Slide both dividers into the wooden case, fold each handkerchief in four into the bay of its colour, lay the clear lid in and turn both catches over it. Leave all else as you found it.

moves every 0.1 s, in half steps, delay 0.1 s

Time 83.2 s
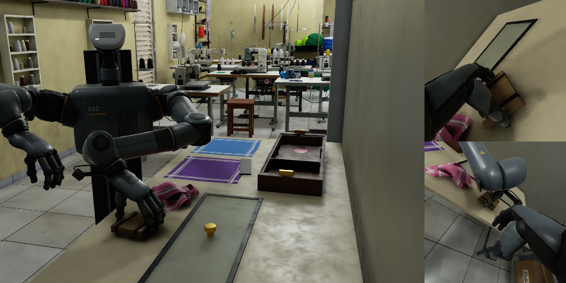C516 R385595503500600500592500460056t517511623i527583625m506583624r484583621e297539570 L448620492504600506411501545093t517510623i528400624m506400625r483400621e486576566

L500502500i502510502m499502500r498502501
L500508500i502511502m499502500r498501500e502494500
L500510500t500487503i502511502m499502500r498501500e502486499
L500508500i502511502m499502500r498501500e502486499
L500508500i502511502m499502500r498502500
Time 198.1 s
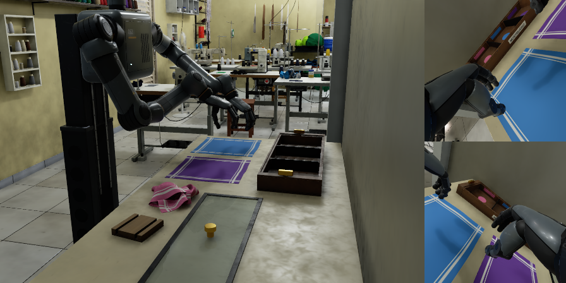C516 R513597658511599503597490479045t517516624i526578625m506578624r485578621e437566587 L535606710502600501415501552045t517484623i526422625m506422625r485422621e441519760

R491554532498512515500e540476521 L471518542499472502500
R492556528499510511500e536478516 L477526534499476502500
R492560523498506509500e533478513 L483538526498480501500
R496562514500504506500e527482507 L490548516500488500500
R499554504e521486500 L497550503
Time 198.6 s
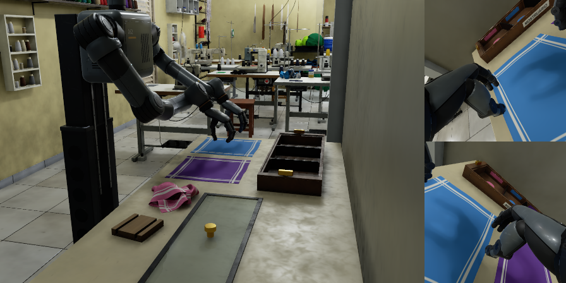C516 R510614665501600500596499470045t517516624i526578625m506578624r485578621e447560592 L528613720500600500405501530045t517484623i526422625m506422625r485422621e429529757

R499538498e512492498 L499536498
R501514498 L499514498
L499502498
hold
hold
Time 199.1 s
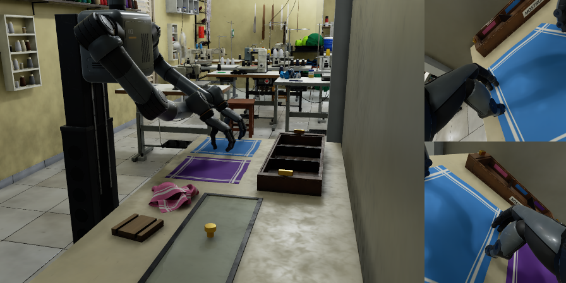C516 R510620665500600500595500470045t517516624i526578625m506578624r485578621e448559592 L528620720500600500405500530045t517484623i526422625m506422625r485422621e429533755

R498502499 L500502500
R496504495 L498504499
R496506495 L497506497
R498506499 L499506498
R500506500 L500506500
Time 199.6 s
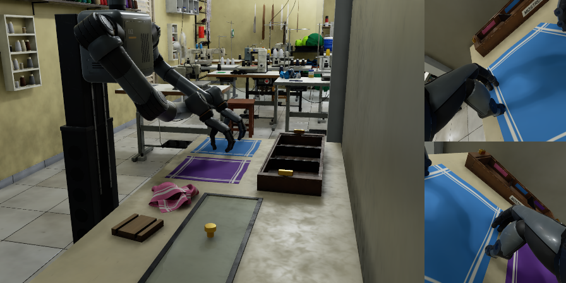C516 R510621665500600500595500470045t517516624i526578625m506578624r485578621e448560591 L527621720500600500405500530045t517484623i526422625m506422625r485422621e429534755

R501506502 L500506500
R500508500 L500506500
R500506500 L500506500501500502500
R500506500
R500508500
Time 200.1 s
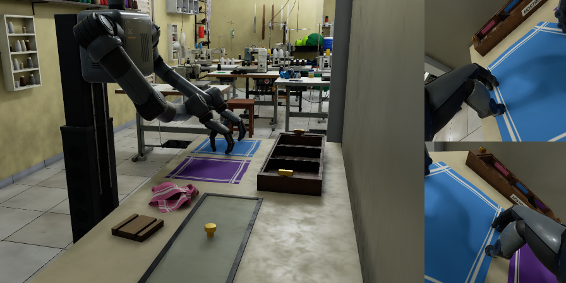C516 R510623665500600500595500470045t517516624i526578625m506578624r485578621e447560592 L528621720500600500405500530045t517484623i526423625m506423624r485422621e430534754

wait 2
Lm500499501
R502502499
R502504501 L498508501
R500506500498500499500 L498508501498500501500
R500508500 Lm500498501
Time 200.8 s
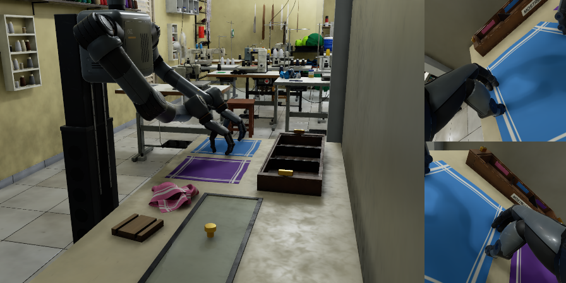C516 R510624665501600500595499470045t517516623i526577625m506578624r485578621e447560592 L528621720501600500405501530045t517484623i526423625m506423624r485422621e429534754

Li500499500
hold
hold
R502508499500500500500t501503500i500495499m500496500r500496500 Lt500496500i500504500m500503500r500504500
Rt500505500i499494499m500495500r500495500 Lt500495500i500505500m500505500r500505500
R501506498r500495500 L500506500i500505500
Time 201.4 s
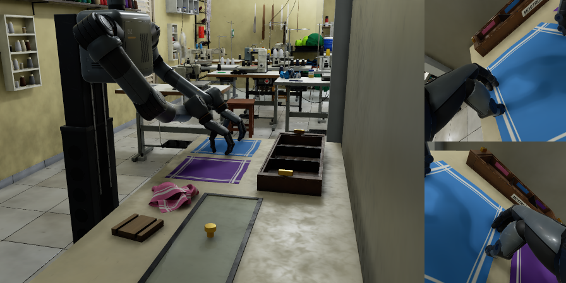C516 R510624665501600500595499470041t516517623i526573624m506575624r485575621e447560592 L528621720501600499405501530041t516483623i526425625m506425624r485425621e429534754

Ri500496500m500495500r500495500 Lt501495500i500505500m500505500r500505500
Rt501504500i500497500m500496500r500495500 L501508502i500505500m500505500r500505500
R501508498501500502500t501505500i500497500m500496500r500495500 Lt501496500i499505500m500505500r500505500
Ri500497500m500496500r500495500 Lt500496500i499506500m500505500r500505500
Rt501505500i500497500m500496500r500495500 L499506502t500495500i499506500m500505500r500505500
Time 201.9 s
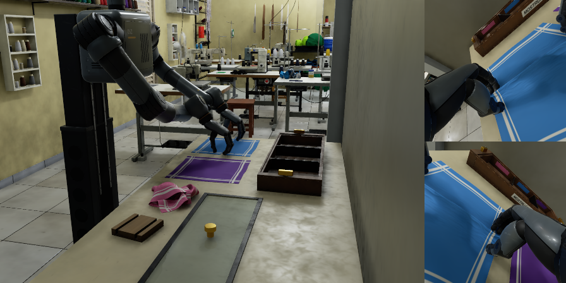C516 R509624665500600501596501470031t516520624i525568624m506568624r486567621e447560592 L528621720501600499405501530030t517479624i525432625m506433624r486432621e430534755

Rt500505500i500497500m500496500r500495500 Lt500495500i499506500m500505500r500505500
Rt500506500i500497501m500496501r500495500 L501508502t500495500i499506500m500505500r500505500
Rt501506500i500497501m500496501r500495500 Lt500495500i499506500m500505500r500505500
R501506498498500501500t501506500i500496500m500495500r500495500 Lt500494500i499506500m500505500r500505500
Rt500506500i499494500m500495500r500494500 L499508502t501494500i499507499m500505500r500505500
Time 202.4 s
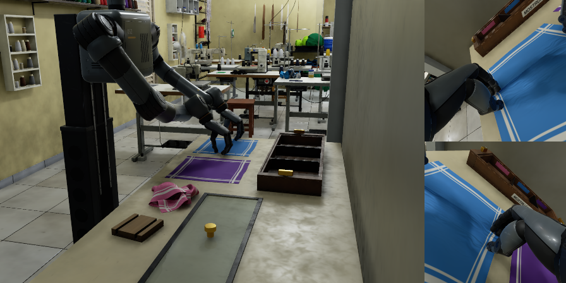C516 R510624665500600500596500471020t517526624i525564625m506562625r486560621e447560592 L528621720501600499405501530016t516473624i525441625m506440624r486440621e430534755

R501508498t500506500i499494500m500495500r500494500 Lt501494500i499507499m500505500r500505500
Rt500507500i499495500m500495500r501494500 Lt501494500i499506500m500505500r500505500
Rt500507500i499494500m500495500r501494500 Lt500493500i500505500m500505500r500505500
Rt500507500i499494500m500495500r501494500 Lt500493499i499506499m500505500r500505500
Rt500508499i499494500m500495500 L501506502t500496499m500505500r500505500
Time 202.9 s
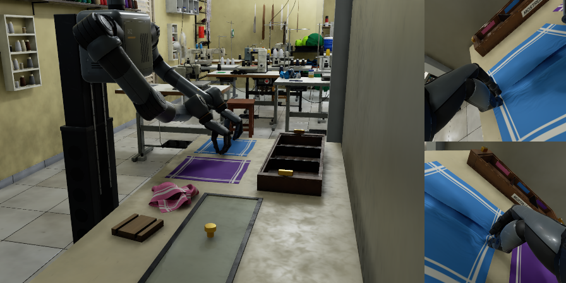C516 R509624665499600500596501471005t516533624i524555625m506554625r487550621e447560592 L527621720501600499405501530003t516468624i524449625m506448625r487448621e430534755

Rt500508499i499493499m500495500r500497499 Lt500496499i500503499r500505500
R501508498t500503499m500494500 L501508502t501488497i500505498m500502499
Rt501509498m500498499 L499508502t502481494i499509496m500503497
Rt502517495i499491497m500496498 Lt502476492i499510496m500505497
R499506498t503524492i499488495m500495496 Li499510496
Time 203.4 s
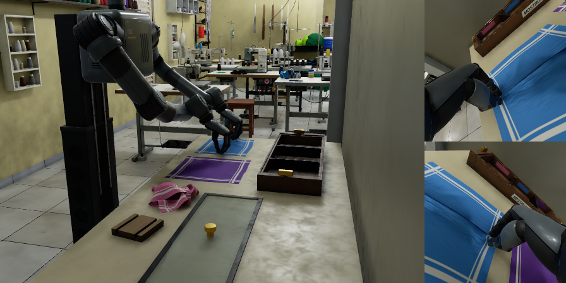C516 R510624665500600500596500471000t516535624i524550625m506553625r487547621e447560592 L528621720501600499405501530000t516466624i524451624m506450624r487453621e430534755

Rt503524491i499487495m500493496 L499508502
R501508498
L499508502502500501500
hold
hold
R503480497e519490486 L501482504
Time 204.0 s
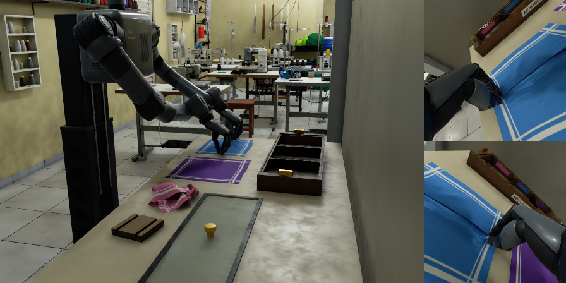C516 R510624665500600500596500471000t516535624i524549625m506553625r487547621e447560592 L528621720501600500405501530000t516466624i524451624m506450624r487453621e429534755

R503450497e540474473 L501452504
R505422496e557456468 L505422503
R505404496e564442470 L505404503
R503398497m500493497e565434474 L505400503501498502500
R503404497e554440480 L505404503
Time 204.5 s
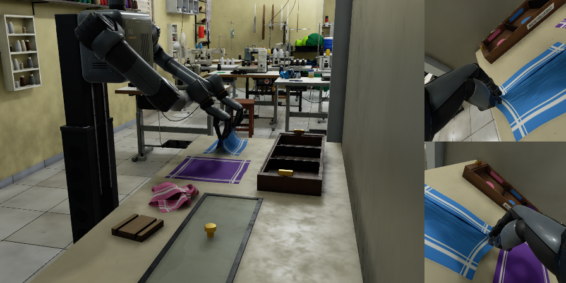C516 R511603664500600500595500470000t516536624i524550625m506552625r487547621e462548585 L528601720500600500404500529000t515465624i524451624m506450624r487453621e429519760

R505426496e532462488 L504424501
R503450497t503523492e513482494 L502450501
R501476498 L503474503
hold
hold
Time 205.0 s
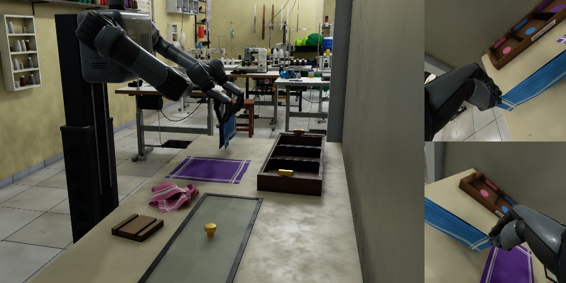C516 R512591664499600500595501470000t516536624i524550625m506552625r487547621e467542583 L529588719500600500405500530000t515465624i524451624m506450624r487453621e429509762

Rm500492496
R499500498
R499500498
R509508495 L506506500500500500500
R528524489 L527522494
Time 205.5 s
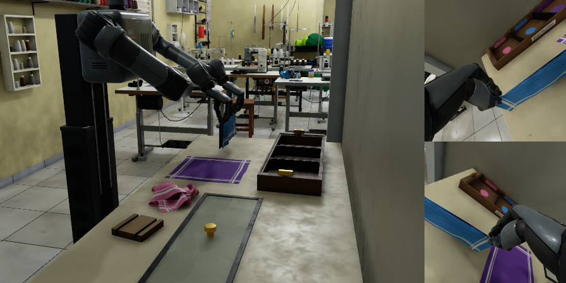C516 R512591664499600500595501470000t516536624i524550625m506552625r487547621e467542583 L530589719500600500405500530000t515465624i524451624m506450624r487453621e430510762

R548538486 L548538488
R561548482500498500500 L562548484
R565556481e507490502 L568554482
R561560482e515478508 L563556481
R557562483e519468515 L561558480
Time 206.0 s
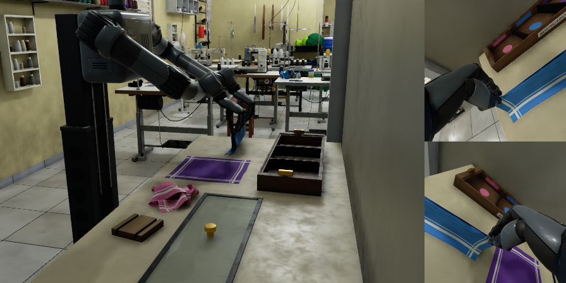C516 R528604659499600500596501471000t516536624i524550625m506552625r487547621e469539584 L545601715499600500404499529000t515465624i524451624m506450624r487453621e446523758

R556562483e520466523 L559560480
R557562483e509480531 L556560479502502499500
R554556484e496500535 L551554481
R546548486 L545544484
R540538486 L540536486
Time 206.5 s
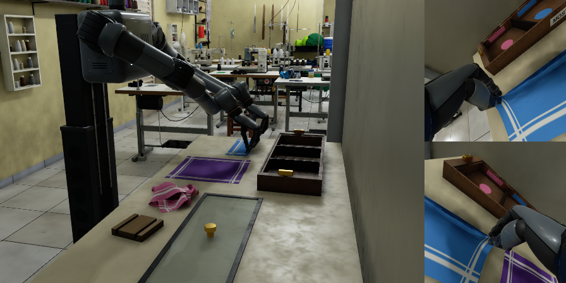C516 R542618655499600500596501470000t516536624i524550625m506552625r487547621e470536593 L559616710499600500404499529000t515465624i524451624m506450624r487453621e458537748

R530528489 L532524488
R515516495 L517512493
hold
hold
hold
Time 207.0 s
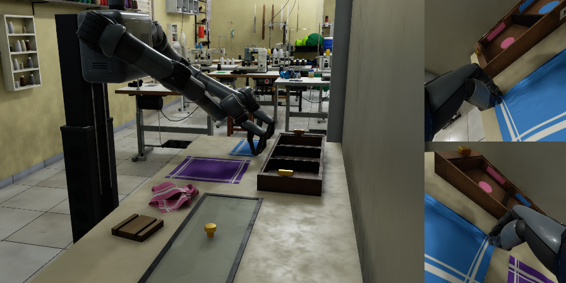C516 R546622654499600500596501471000t516536624i524550625m506552625r487547621e468537598 L564620709499600500404499529000t515465624i524451624m506450624r487453621e462541745

hold
Rt503521493i499489496m500494497r500501501 Lt503480493i499510496m500504498r500499500
Rt502512496i500498499m500501499r499507501 Lt503489496i500501499m500497499r499493501
Rt501498498i501511501m500510499r499513501 Lt502501499i501488501m500488500r499483502
Rt501492499i501516500m500512499r499516500 Lt502508500i501484501m500488500r498483500
Rt501489500i501511498m500513500 Lt501510500i502483500m500487500r499489499
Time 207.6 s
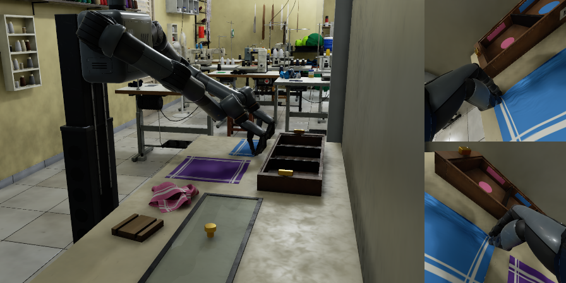C516 R546622654500600500596500471007t517535623i524557625m506560624r486559621e468537598 L564620709499600500404499529007t517466623i524443625m506441624r486438622e462541745

Rt500492501i501510499m500507501r499507499 Li501490499m500493500
Ri500504500r500503500 Lt500503500i500497499
Lr500499500
Rm500499500
hold
hold
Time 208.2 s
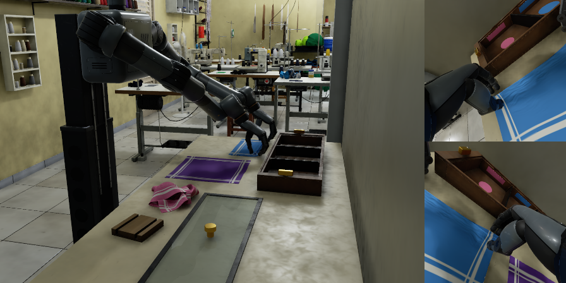C516 R546622654500600500596500471023t517527624i525566624m506566625r486566621e468537598 L564620709499600500404499529023t517473623i525434624m506434624r486434621e462541745

Lt500499500
R500488500 L500488500
R500462500 L501464502
R495444491t500496500i500504500m500504500r500504500 L494444495t500505500i500495500m500495500r500495500
R480444475t500491500i501510500m500510500r499510500e523474430 L479444477t500511500i501489500m500489500r499489500
R463456455t500490500i501511501m500511500r499511500e517480411 L460458456t500511500
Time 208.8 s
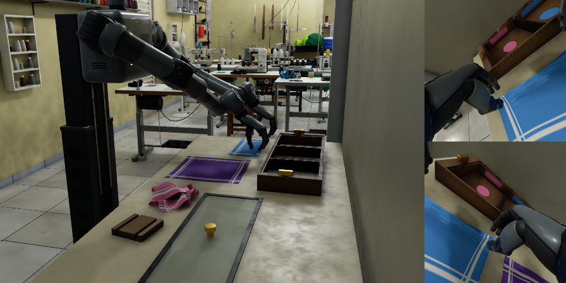C516 R545614653500600500596500471027t517525624i525568625m506568625r485569621e472533588 L563611708499600500404499529027t517475623i526431624m506431624r485431621e460536748

R447476434i501507500e505492398 L443478436
R437496423e489502395 L433494424
R434504419500500500500e483498401 L433498422498500499500
R433504422 L433500422
R433504424 L432502424
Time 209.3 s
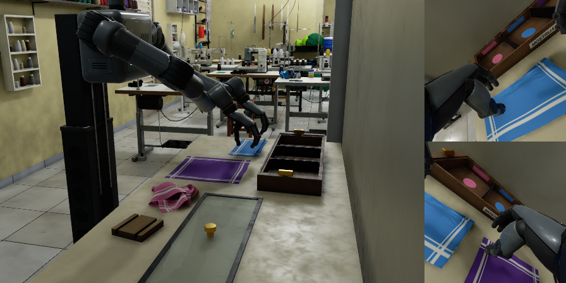C516 R530609634500600500596500471044t517517624i526577625m506578625r485578621e469532561 L547607690500600500404500529045t517484623i526423624m506423624r485423621e451542748

R433504424e467492416 L433500424500500500500
R435504421e463486419 L433500422
R435504421500498500500e456486421 L433500422
R435504423e451486427 L433500424
R433506422e448482430 L433500424500500500500
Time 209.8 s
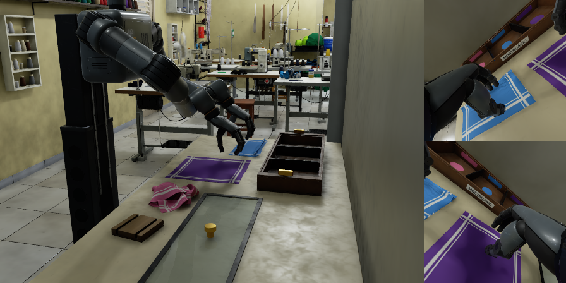C516 R512610613500600501596500471044t517516624i526577625m506578625r485578621e458529538 L528608669500600500404500529045t517484623i526423624m506423624r485423621e443552741

R433504424e445480433 L433500424
R436504427498500501500e442480440 L434500426
R441506430e442478446 L438502431
R450514438e448480457 L447510441
R462530455e461494474 L462528455
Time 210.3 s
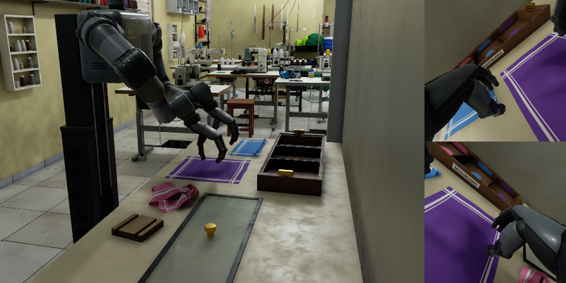C516 R494611593500600500596500471044t517516624i526577625m506578625r485578621e442523523 L511609649500600500404500529045t517484623i526423624m506423624r485423621e438561731

R477544471 L474542470
R492550486 L488550487
R498542499 L497544497
R501522502 L500524500
R501506502 L500506500498500499500
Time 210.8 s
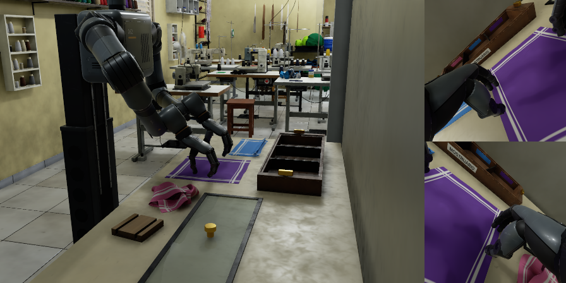C516 R489622588500600500596500472044t517516624i526577625m506578625r485578621e439527523 L506619644500600500404500529045t517484623i526423624m506423624r485423621e436564727

hold
hold
Re491506498
Re465526496
Re442544494
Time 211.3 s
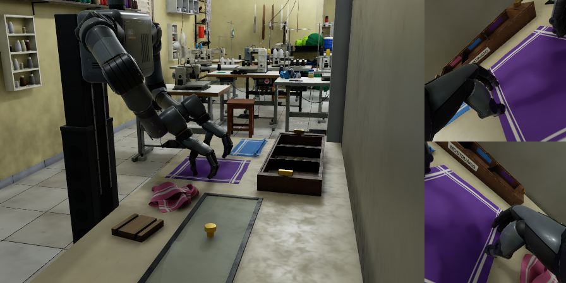C516 R490622588500600500596500472044t517516624i526577625m506578625r485578621e436530522 L506620644501600499404501528045t517484623i526423624m506423624r485423621e435564727

R499500496e433552499
Re431552506
R499500498e431552512
R499500498e430552519
Re430552525
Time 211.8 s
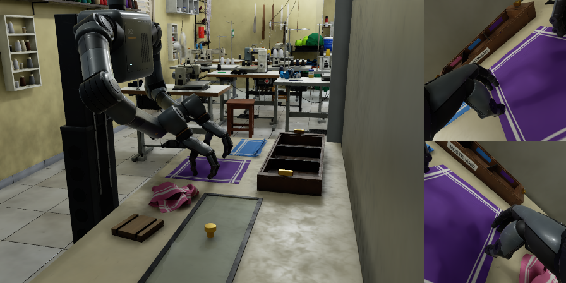C516 R490622588500600500596500472044t517516624i526577625m506578625r485578621e417544525 L506620644501600499404501529045t517484623i526423624m506423624r485423621e435564727

R499500498500502500500e433552533
Re433550541
R499502498e433548547
R498502499e435546555
R498500499e435544563
